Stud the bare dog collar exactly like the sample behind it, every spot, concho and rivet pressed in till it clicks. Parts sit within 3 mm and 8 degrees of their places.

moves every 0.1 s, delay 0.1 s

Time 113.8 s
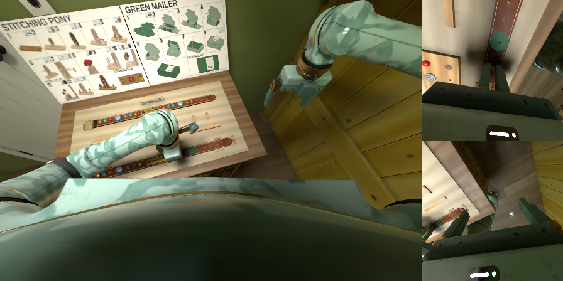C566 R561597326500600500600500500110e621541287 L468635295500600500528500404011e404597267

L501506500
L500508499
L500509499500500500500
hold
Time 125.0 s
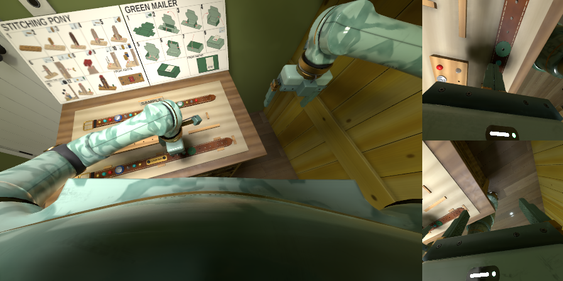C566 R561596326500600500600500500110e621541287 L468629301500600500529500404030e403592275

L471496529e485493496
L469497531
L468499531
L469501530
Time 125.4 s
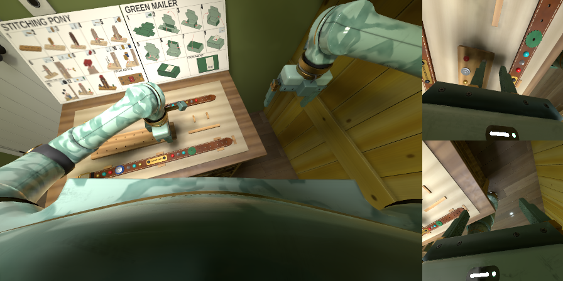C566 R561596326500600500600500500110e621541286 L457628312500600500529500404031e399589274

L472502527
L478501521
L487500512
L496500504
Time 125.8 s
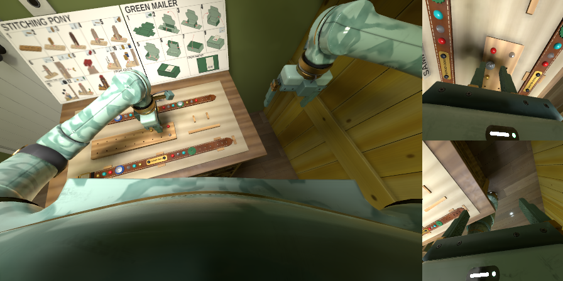C566 R561596326500600500600500500110e621541286 L446628322500600500529500404031e395587273

Le503503498
hold
L500500499500500500500
hold
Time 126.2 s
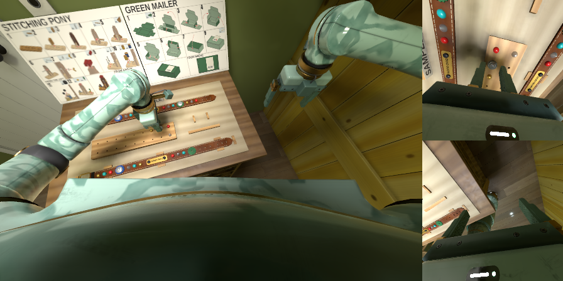C566 R561597326500600500600500500110e621541287 L446629323500600500529500404031e396588273

L500506500
L500511499
L501511499
L501507499
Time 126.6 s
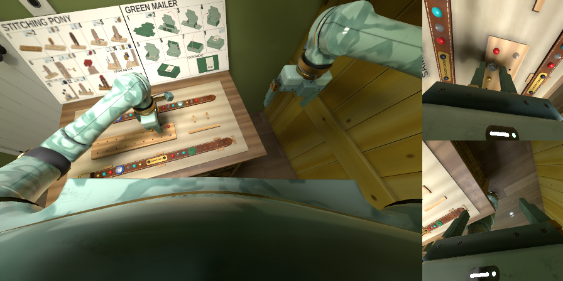C566 R561597326500600500600500500110e621541287 L446632323500600500529500404031e397589271

hold
hold
L500500500
L500500500500500500469
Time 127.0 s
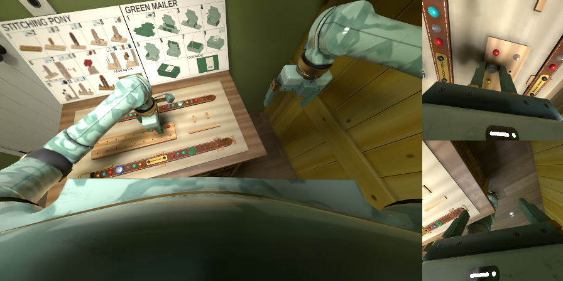C566 R561597326500600500600500500110e621541287 L446633323500600500528500404031e397590271

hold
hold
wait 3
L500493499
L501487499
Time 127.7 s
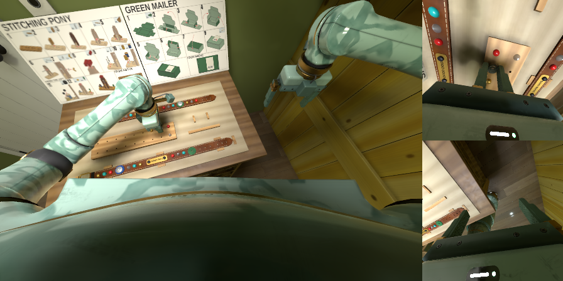C566 R561597326500600500600500500110e621541287 L446633323500600500528500404021e397590271

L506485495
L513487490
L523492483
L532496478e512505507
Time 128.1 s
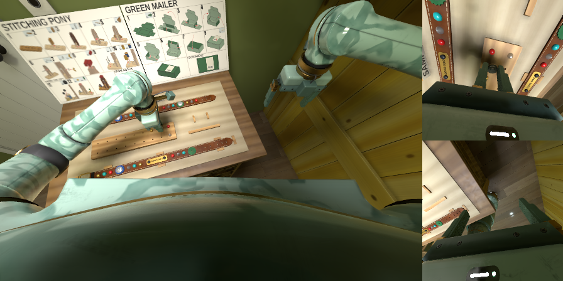C566 R561597326500600500600500500110e621541287 L449628321500600500529500404021e396587274

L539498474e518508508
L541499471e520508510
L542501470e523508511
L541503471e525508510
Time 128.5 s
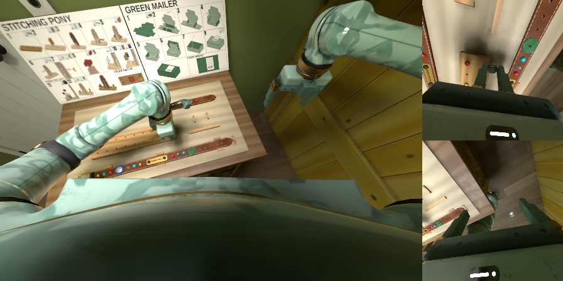C566 R561597326500600500600500500110e621541287 L464627310500600500529500404022e403590277

L537503475e525507509
L529502479e521507506
L516501488e512504502
Le504501500
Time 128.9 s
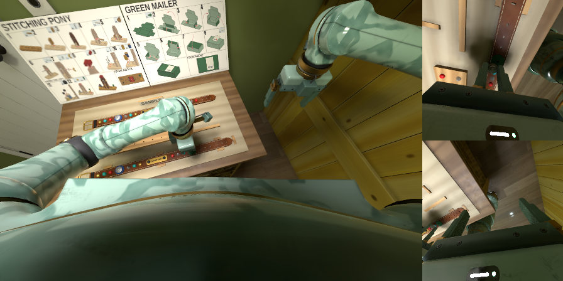C566 R561597326500600500600500500110e621541287 L480628300500600500529500404021e413593281

L500500499
hold
L500501500
L500505500
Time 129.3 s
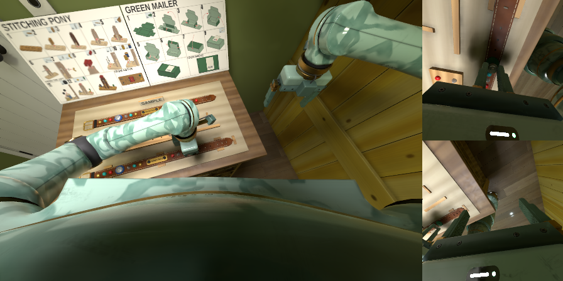C566 R561597326500600500600500500110e621541287 L481629298500600500529500404021e414593281

L499510500
L499511499
L500509500501500500500
L500508500
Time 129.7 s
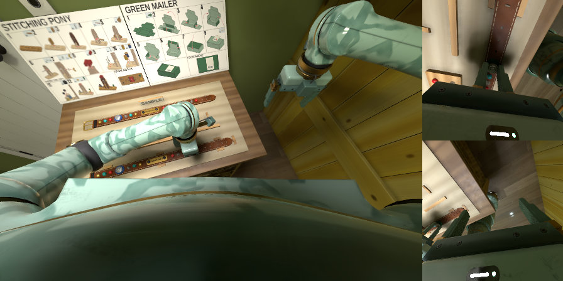C566 R561597326500600500600500500110e621541287 L481633298500600500528500404021e415596278

L500509500
L500508499
L500508499
hold
